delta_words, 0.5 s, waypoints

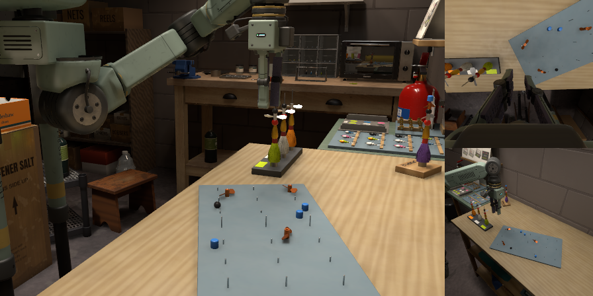R 88 119 863, 0 100 1, -40 0 -92, 22. Base. Camera 310, 0 25 97, 100 0 0

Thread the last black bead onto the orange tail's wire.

R left 70 down 70 near 113 cw 18 B500500500
